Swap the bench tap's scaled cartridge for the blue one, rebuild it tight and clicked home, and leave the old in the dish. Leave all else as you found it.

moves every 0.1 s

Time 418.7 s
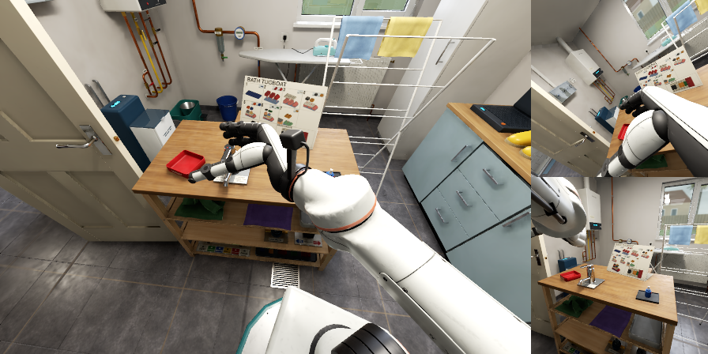C548 R472565333406526522523501597136t521485675i530648677m506649678r482650673l460647646e571548194

R501500500
B500505500
B500517501
B500532502
B500546503
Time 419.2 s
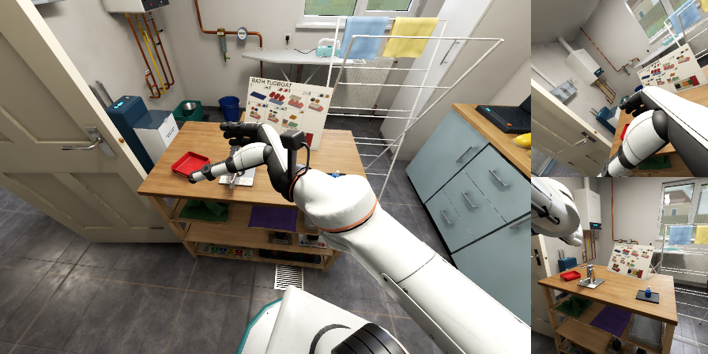C548 R472565333406526522523501597136t521484675i530648677m506649678r482650673l460647646e572548193

B501553503
B501555503
B500549503
B500538502
B500524501
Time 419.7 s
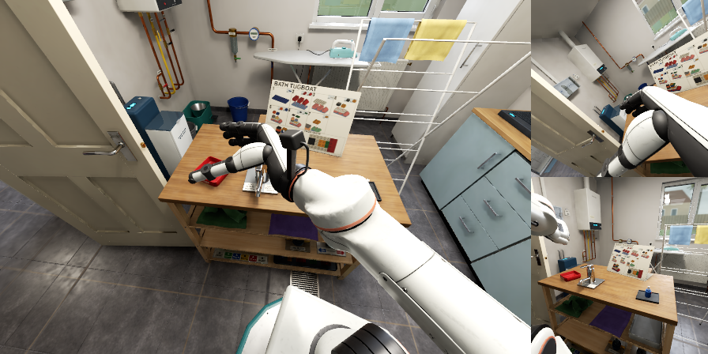C548 R472566333406526522523501597136t521484675i530648677m506649678r482650673l460647646e571547193

hold
hold
hold
hold
hold
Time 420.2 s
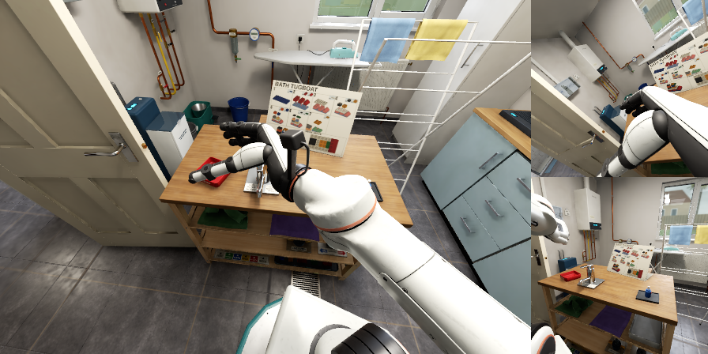C548 R472565333406526522523501597136t521484675i530648677m506649678r482650673l460647646e570548194

hold
R501499500
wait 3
Ri499500500m500496500
Ri497500500m500472496r500482502l500495503
Ri494500500m501433475r500445491l503462510
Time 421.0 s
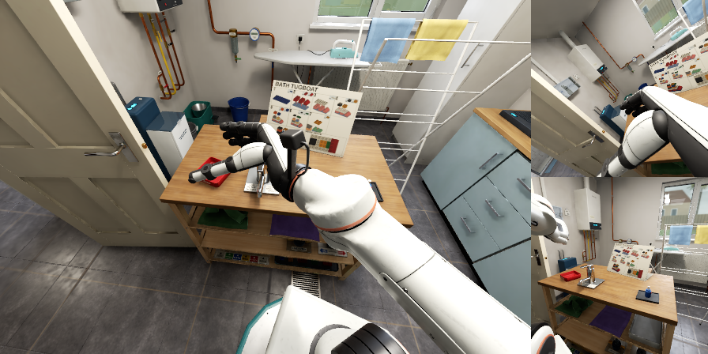C548 R472565333406526522523501597136t521485675i529648677m506640677r482646673l460646646e570548194

Ri493500499m503423441r502414454l509421491
Rm503447436r504430429l510417449
Rm502481456r502469438l505451434
Rr501494471l501490454
Rm500500495r501500493l499503482
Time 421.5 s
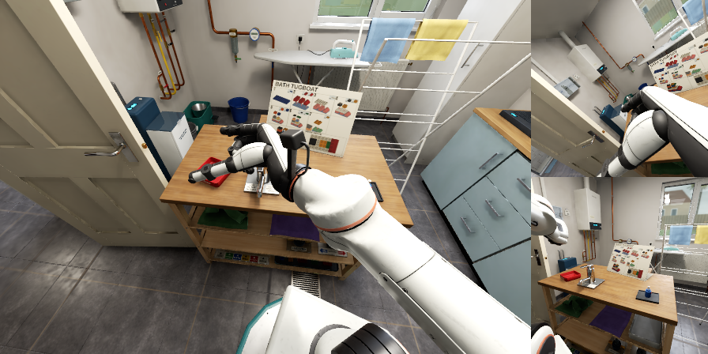C548 R472565333406526522523501597097t521484675i522643678m509562607r485557600l469554592e570548194

Rt500501500i500501500r501500494l501501493
R499500501502498497500t500506501i500495500l501500496
R497500503504496493500t500511501i500490500
R494502507507494488500t500515501i500488500
R492503510510491483500t500513501i500489500
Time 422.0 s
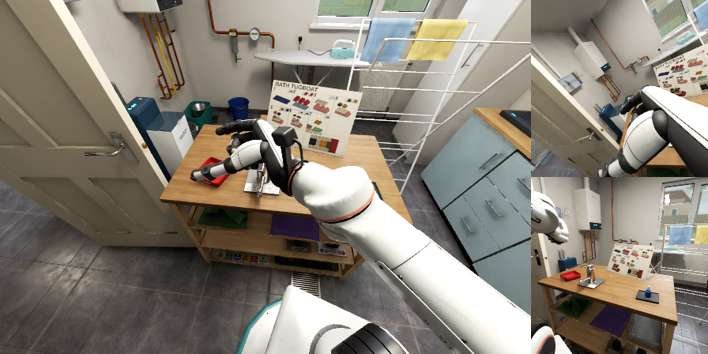C548 R470566335408534519518493598080t522496677i522633678m509562605r486557594l470555585e568545196

R491506513514487478500t499512500i499488500
R491508516516485474500t499512500i499489500
R494511519517483474500t500510500i500489500
R498513521517482474500t500510500i500489500
R502515523518482474500t500510500i500489500
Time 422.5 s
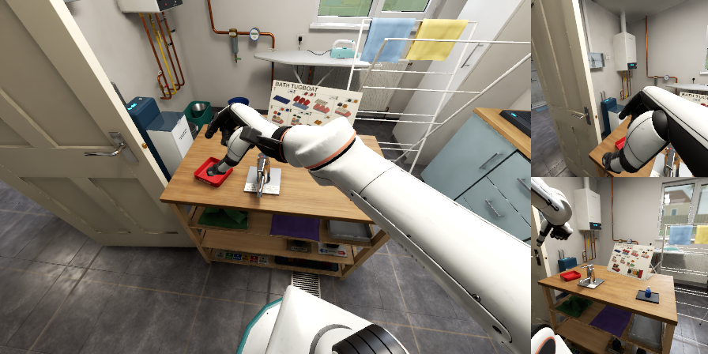C548 R467574343429570510479465592054t521513677i521615678m509562605r486557594l470555585e558535211

R505516524518481475500t500509500i500495500
R508518525517479476500t500510500i500495500
R512520526517479477500t501505499i501491499m500500499r500500499l500500499
R515521528517478478500t500499500i500499500m500499500l501500500
R518522529516477478500t500501500i500501500m500500501
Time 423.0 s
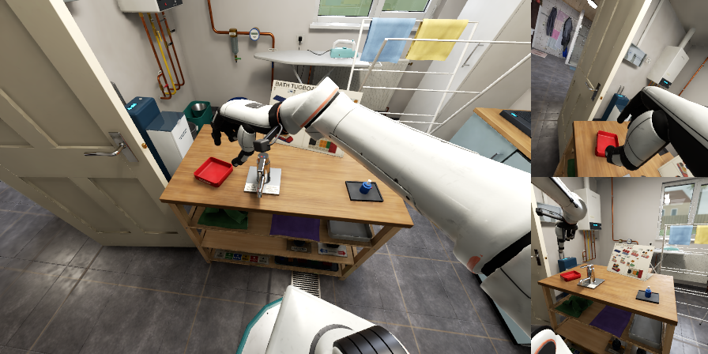C548 R473584356460590515435460565037t522525676i522604678m509562605r486557594l470555584e550530232

R521523531516475479500i499503500m500500501l500500501
R524524532516474480500t500503500
R527526534515473481500
R529527533515473483500
R528525531513474485500
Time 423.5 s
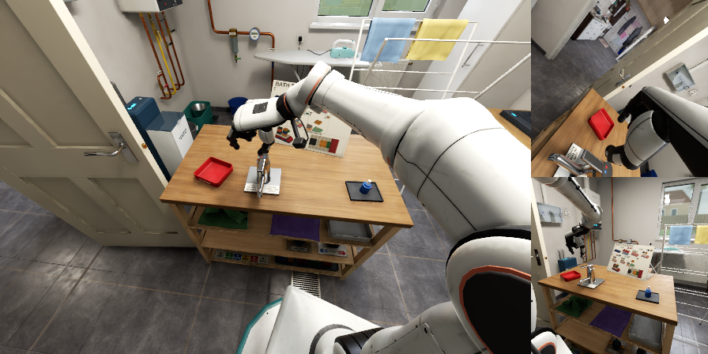C548 R488600376487594532402483509037t521526677i521607678m509562606r486557593l470555585e545530256

R526521526511477488500
R520517520508482491500
R514512513506487494500
R508506507503493496500
hold
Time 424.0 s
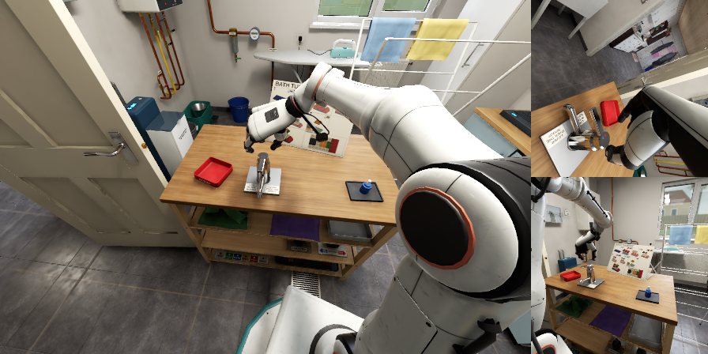C548 R498608387490591541402499478037t521526677i521607678m509562606r486557593l470555585e545533270

R501499499
hold
hold
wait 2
R501498498
hold
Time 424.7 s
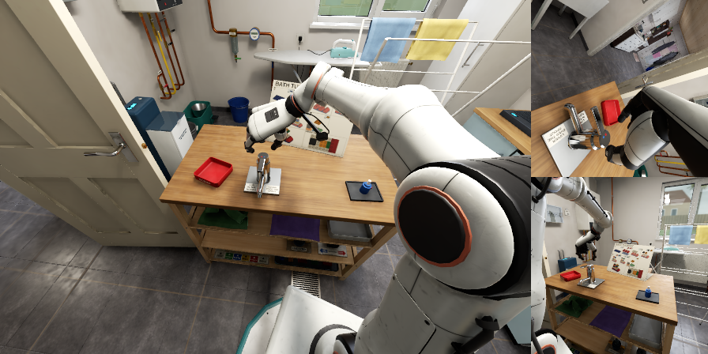C548 R498608387491591541402500478037t521526677i521607678m509562606r486557593l470555585e545533270

hold
hold
R501502505
R501507511501499500500
R501519510
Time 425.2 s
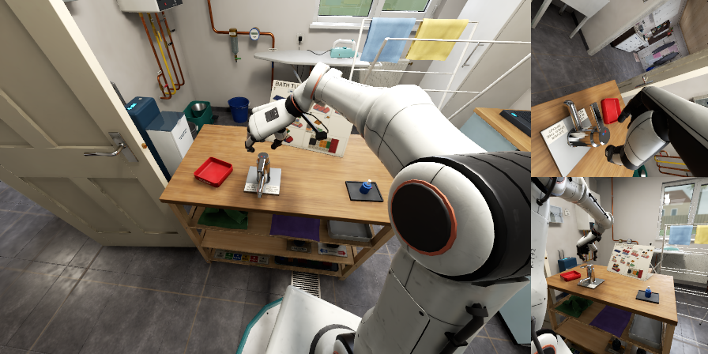C548 R498609389491591541403500478037t521526677i521607678m509562606r486557593l470555585e545534273

R501528505501499500500
R500526501
R500519500t500503500i500498500
R500512499t500505500i500492500
R501508498t500505500i500490500
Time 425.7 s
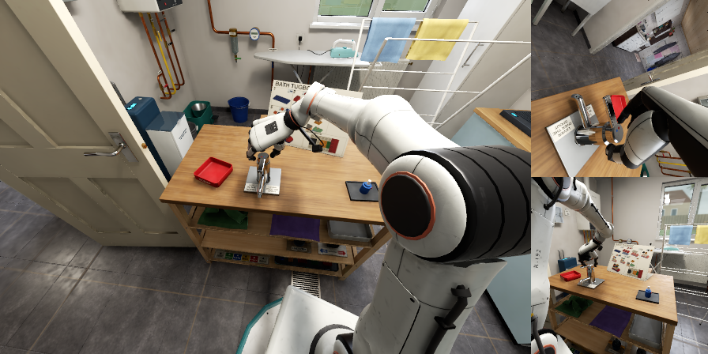C548 R498622391490590541403500477031t521529677i521603678m509562606r486557593l470555585e544536277

R501503498t500505500i500495500
Rt500504500i500496500
Rt500504500
Rt500503499i500495499m500500499l501500499
Rt501514497i502484497m500500496r500501497l501500497
Rt502527493i503472492m500499495r500500496l501500496
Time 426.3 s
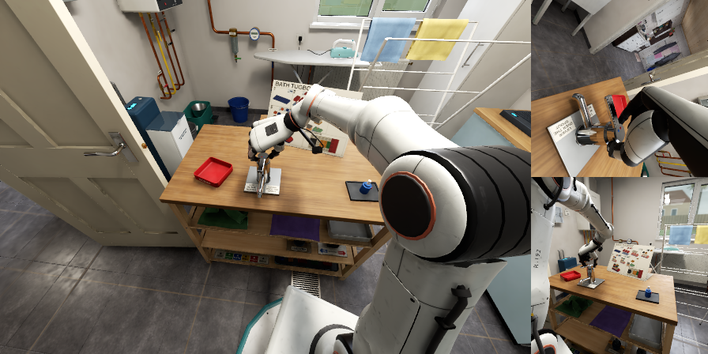C548 R498622391490590542403500477022t521535676i522596678m509562604r486557593l470556584e544536277

Rt503535489i505466488m500500495r500500496
Rm500500495r499500496l501501496
Rt504535489i506466488m500500496r499500496
Ri505466488m500500496r500501496l501501497
Rm500500496r500501496l500501497
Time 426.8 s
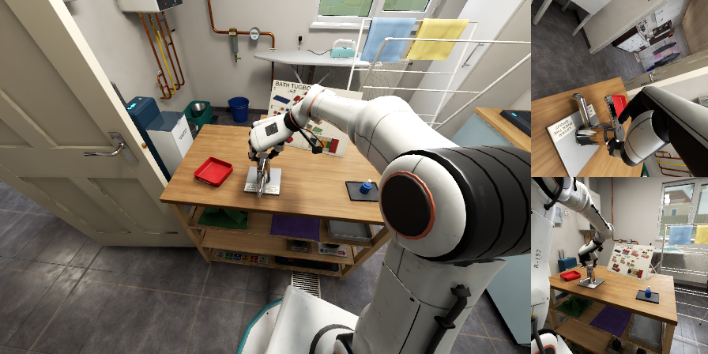C548 R498622391490590542403500477020t522537676i523594678m509561596r486557586l470557578e544536277

Rm500500496r500501496l500501497
R501498499m500500496r500501496l500501497
R501495499m500501497l500501497
R501491499m500501497r499501497
R501487499
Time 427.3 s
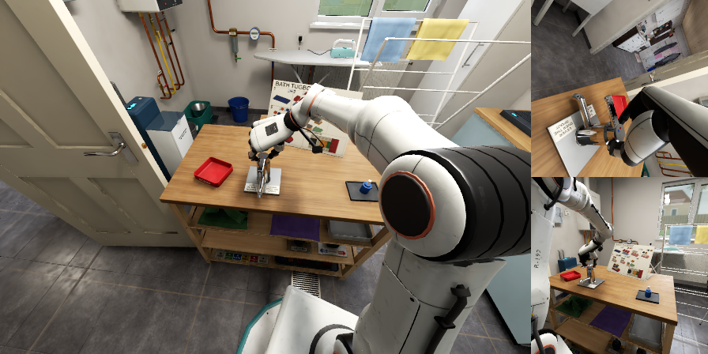C548 R498622391490591541403500476020t522537676i521595678m509562590r486558581l469558573e544536277

R501482499m500502498r499502499l500501499
R500483498
R500485499
R500490499t502534489r500502499
hold
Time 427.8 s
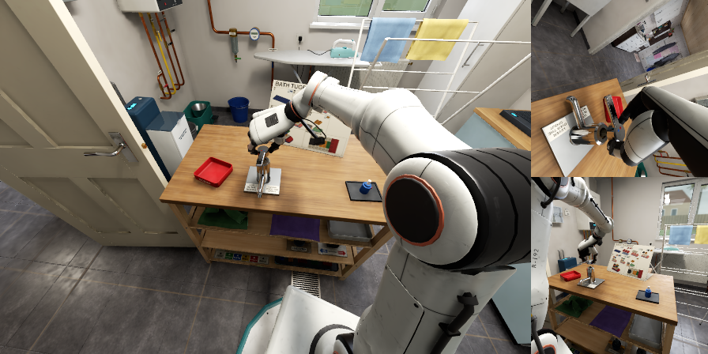C548 R498614391490590542403500477021t522537676i521595678m509564588r485560580l469559573e544535275

hold
hold
hold
R501494502t502532490i506468489
R502489509501501500500t501530491i505470490
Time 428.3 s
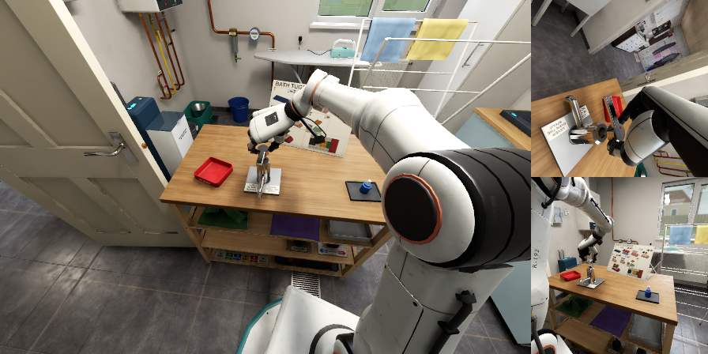C548 R498613392490590542403500477021t522537676i522595678m509564588r486561579l469560572e544535276

R503491520503502499500t501529492i505471491
R504497530504503499500t502528492
R504505540505504499500i504472491
R505510545506504499500t502527492
R505516546507504499500
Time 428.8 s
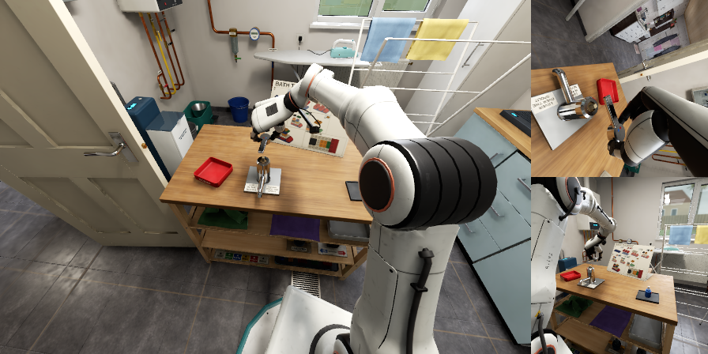C548 R500615412495587549402504483021t521537676i521595678m509564588r486561579l469560572e544541287

R505520545507504499500t502526493i504473492
R505525542507504499500
R505528540507504499500
R504533537508504499500
R504536533508504499500
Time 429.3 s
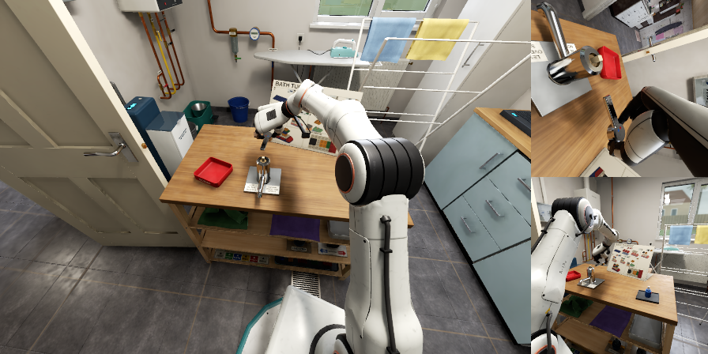C548 R503630435501582557401508491021t521537676i522595678m509564588r486561579l469560572e543553303

R503539527507504498500
R502538521507503498500
R501533512506503499500
R501525506505502499500
R500518502
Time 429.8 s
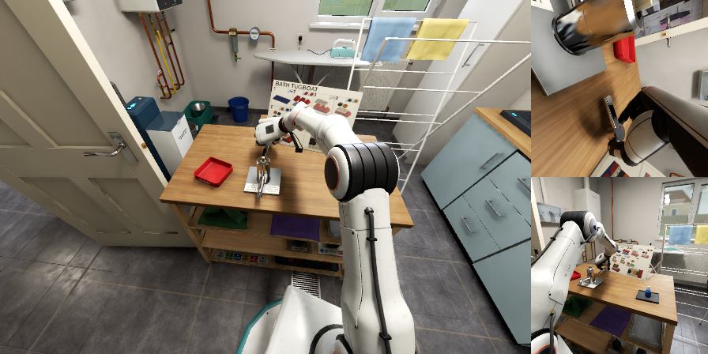C548 R504648444507577564401511497021t521537676i522595678m509564588r486561579l469560572e542560310

R500513500502501500500
R501509499502501500500
R501506499
R500505499
R500504499
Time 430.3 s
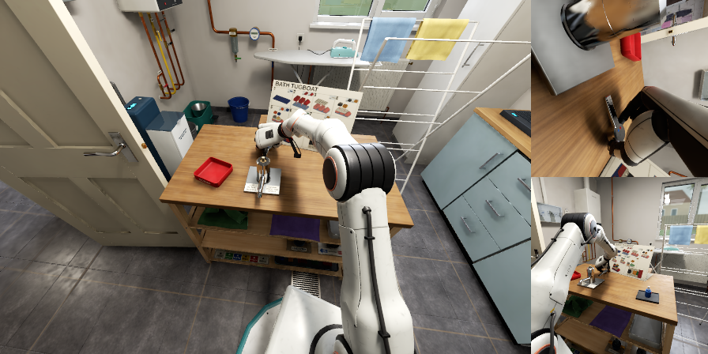C548 R504653445507576565401512498021t521537676i522595678m509564588r486561579l469560572e541562311

hold
hold
R501501498t502520495i503480494
Rt501507499i501493499
Rt500499500i500501500
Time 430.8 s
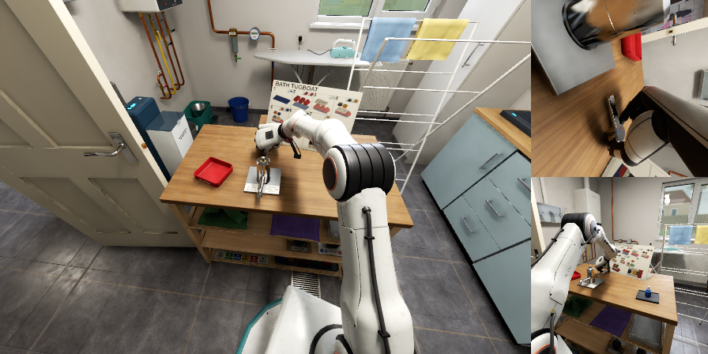C548 R504653445507576565401511498022t521536676i521595678m509564588r486561579l469560572e541562311

R500499499t500499500
Rt500499500i500502500
Rt500498500i500502500
Rt500495500i500506500m500499503r500499502l500499502
Rt500490500i500512500m500499508l500500504
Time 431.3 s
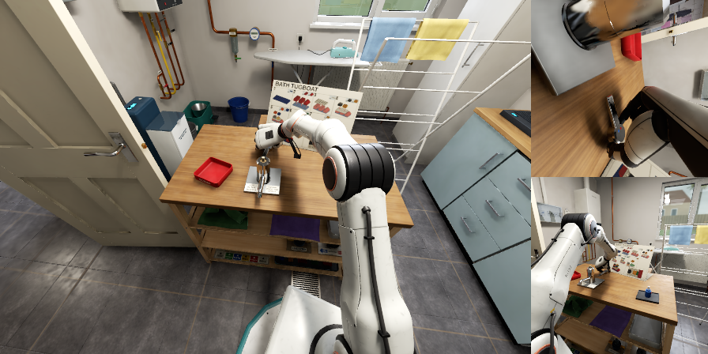C548 R504653445507576565401511498029t521531676i521599678m509563590r486561580l468559573e541562311

Rt500499500i500506500m500499508r500497508l500499505
R500495496t501497500i501509500m500500509r500498505l502496505
R500489493t501494500i501513500m500499508l502497506
R499480486500500500500i500511500m500499507r500497505
R499475478498501501500i500503500l500500505
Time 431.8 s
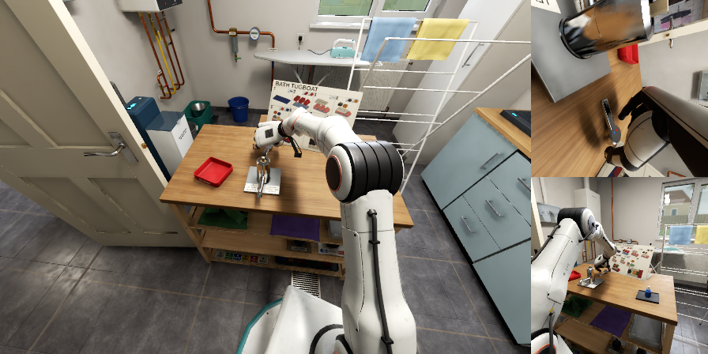C548 R504648440507576565401511498045t522522677i522616678m509562604r486556589l470556582e541558308

R498471469497501502500i500497500m500500502r500498504l500500503
R497470462496500502500r500501502
R496470457496500503500r500501502l501500501
R496471455496500503500r500501502
R496473454495500502500r500501502
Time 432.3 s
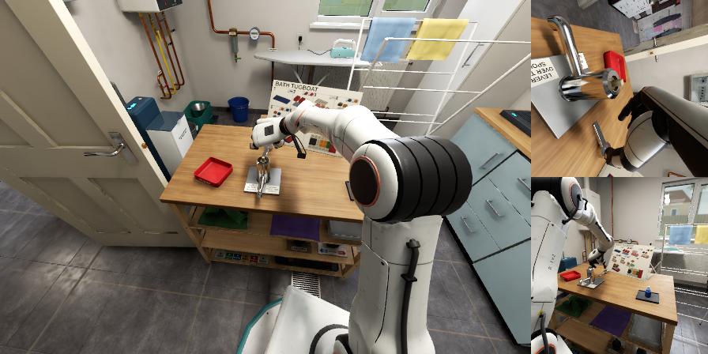C548 R502635422504579561400506498045t522521676i522612678m509562605r486556593l470556585e542543291

R496474454495501502500m500500501
R496474454495501503500
R496475453495500503500
R497477457495500502500
R497481463496500501500
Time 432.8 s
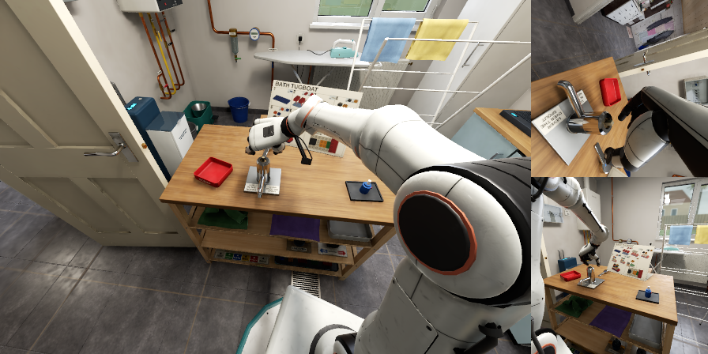C548 R499622398501583556400502499045t522521676i522612678m509562606r486557594l470556585e544533269

R497485471497500501500
R499490479497500501500
R500494488
R500497495
hold
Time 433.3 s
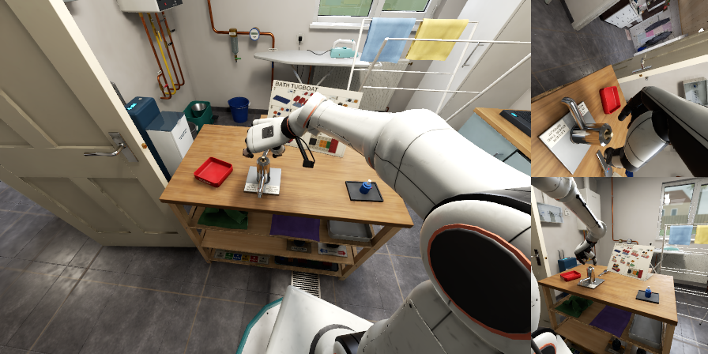C548 R498617388500585553400500499045t522521676i522612678m509562606r486557594l470556585e545531261

hold
R501502503
R501507506
R501515505
R501519502
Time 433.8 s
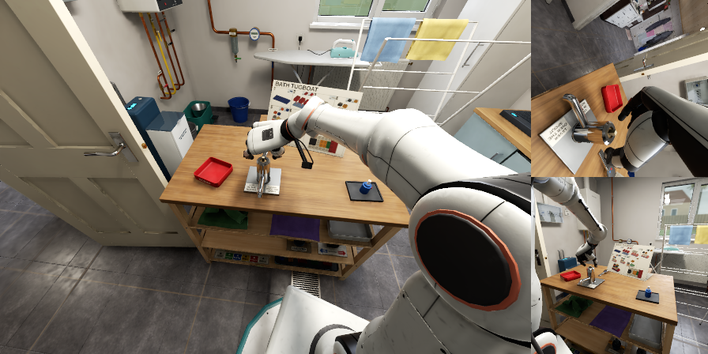C548 R498622390500585553400500499045t522521676i522612678m509562606r486557594l470556585e544532264

R501518500
R501514499t500503500i500498500
R501509499t500505500i500492500
R501505499t500505500i500495500
R501503499t499505500i499496500
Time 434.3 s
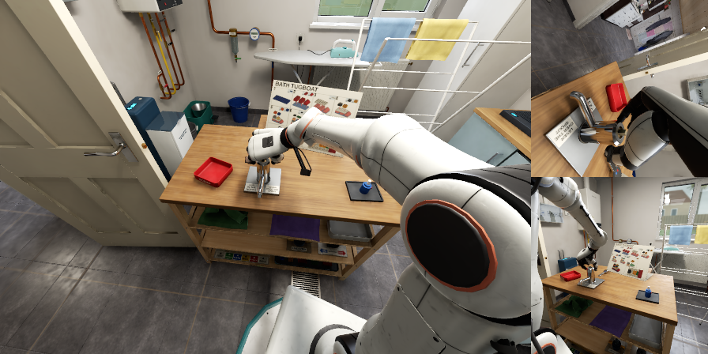C548 R498628391500585553400500499037t522526677i522606678m509562606r486557594l470556585e544532267

R501501499500499500500t499504500i499496500
Rt500499500i500501500
Rt501507499i501493499m500500498r500500498l500500499
Rt500502500i500498500m499500500r499500500l500499500
Rt500504500i500497500l500499500
Rt500507499i500493499m500500499r500501500l500500499
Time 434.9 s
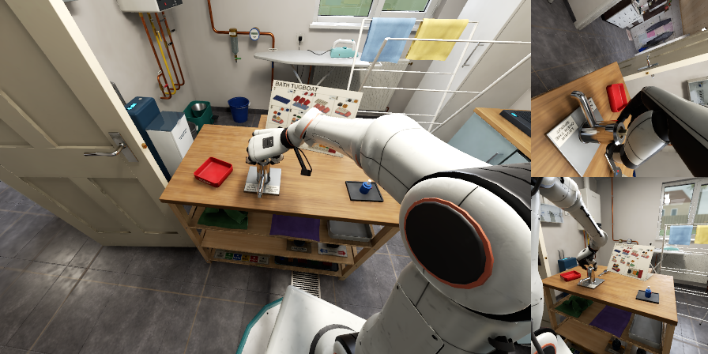C548 R498629391499585553400500498031t521530676i522604678m508562605r485557594l470555585e544532267

Rt501521496i502479496m500500496r500501496l501501497
Rt503533491i504467491m500500495r500500496l501501496
Rt503534490i504467490m500500495r500500496l501501496
Rt503536490i505466490m500500496r500500496l501501496
R500498498m500500496r500501496
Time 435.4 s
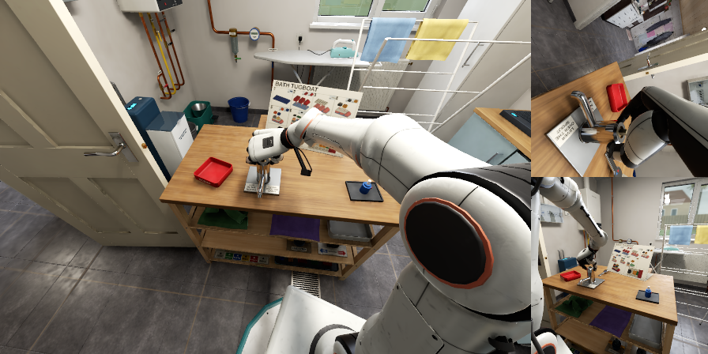C548 R498629391499585553400500498028t522532676i522601678m509562598r486557587l470557579e544532267

Rm500500496r500501496l501501497
Rm500500496r500501496l500501497
Rm500500496r500501496l500501497
R500496498m500500496r500501496l500501497
R500492498
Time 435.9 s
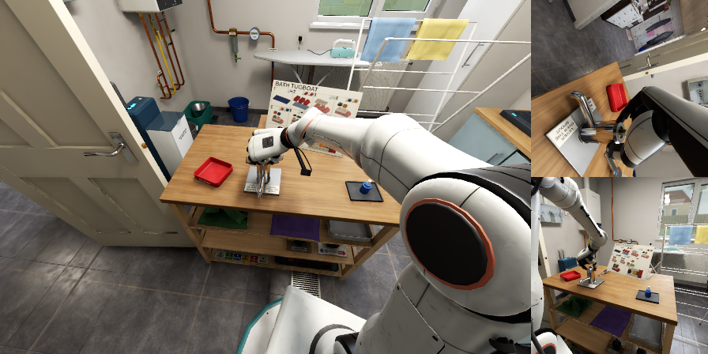C548 R498628391499585552400500498028t522532676i523601678m509562592r486559582l469558574e544532267

R501488498m500501497r499502498l500501498
R501483498
R501480499
R500476500m500501499r500501499
R500476499
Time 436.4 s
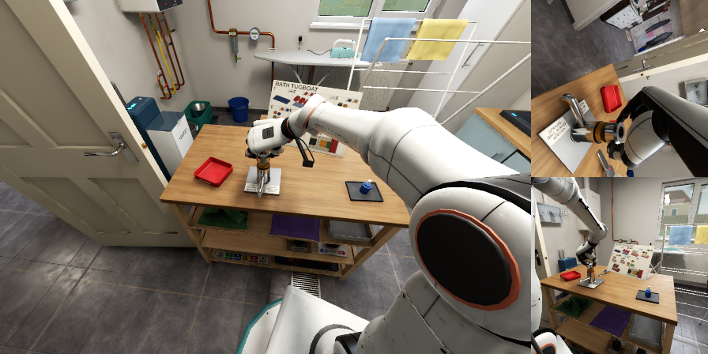C548 R498620391499585553400500498028t520532676i523601678m509563589r486560580l469559573e544532264

R501480499
R501489499
hold
Rt505536490
hold
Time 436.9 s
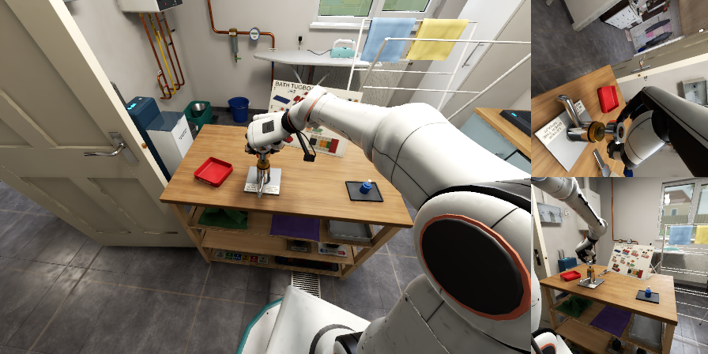C548 R498615391499585553400500498029t521532676i523601678m509564589r486561580l469559572e545531263

R501498499t506534491i503468491
R504495502500501501500t505530492i502471492
R509494505500502501500t504528493i502473493
R516501511500503500500t503527494i503475494
R522511517500504500500t502525494i503476494
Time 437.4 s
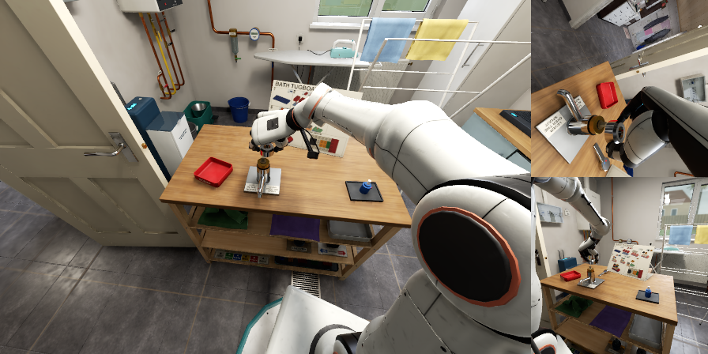C548 R503615394500585553400500501029t523532677i522601678m509564589r486561580l469559572e545532264

R527522521500505501500i503477495
R530530523500505501500t502524494
R530534522501505501500i503478495
R528536521501506501500
R526538519501506500500t502523495
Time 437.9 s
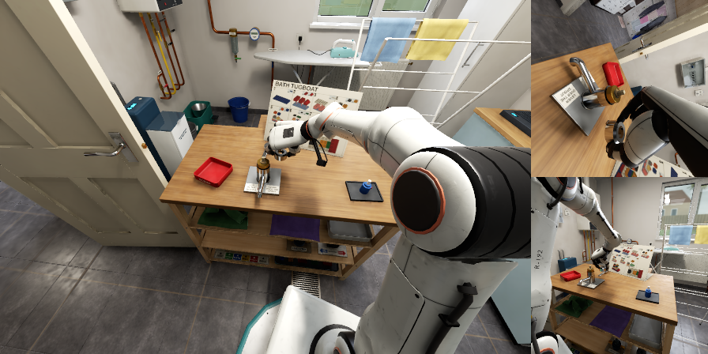C548 R517630405503586552401498510029t523532676i522602678m509564589r486561580l469559572e548536277

R524538518501506500500t502522495
R519535514501505500500i502478495
R514530510501504500500
R508523505501503500500
R505517502501503500500
